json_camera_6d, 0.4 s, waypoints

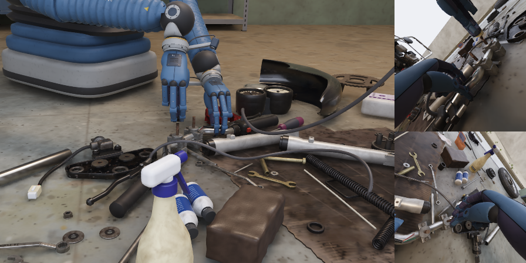R -46 -43 1008, -3 89 46, -5 46 -89, 9, tips 15 31 144, 24 55 142, 6 56 143, -9 33 63. L 54 -3 1126, 9 99 -7, -24 9 97, 34, tips 15 -17 144, 24 -66 142, 6 -66 142, -9 -32 70. Camera 442, 3 -93 -37
{"right": {"position": [-0.046, -0.043, 1.008], "rotation": [0.998, 0.053, -0.027, -0.048, 0.459, -0.887], "gripper": 0.009, "thumb": [0.015, 0.031, 0.144], "index": [0.024, 0.055, 0.142], "middle": [0.006, 0.056, 0.143], "ring": [-0.009, 0.033, 0.063]}, "left": {"position": [0.054, -0.003, 1.126], "rotation": [-0.966, 0.069, -0.249, -0.243, 0.086, 0.966], "gripper": 0.034, "thumb": [0.015, -0.017, 0.144], "index": [0.024, -0.066, 0.142], "middle": [0.006, -0.066, 0.142], "ring": [-0.009, -0.032, 0.070]}}

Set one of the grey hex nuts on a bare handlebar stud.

{"right": {"position": [-0.047, -0.034, 1.011], "rotation": [0.998, 0.052, -0.027, -0.048, 0.458, -0.887], "gripper": 0.000, "thumb": [0.015, 0.035, 0.144], "index": [0.023, 0.054, 0.141], "middle": [0.006, 0.053, 0.141], "ring": [-0.009, 0.034, 0.063]}, "left": {"position": [0.054, -0.003, 1.126], "rotation": [-0.966, 0.069, -0.249, -0.243, 0.085, 0.966], "gripper": 0.033, "thumb": [0.015, -0.017, 0.144], "index": [0.024, -0.066, 0.142], "middle": [0.007, -0.067, 0.142], "ring": [-0.009, -0.032, 0.071]}}
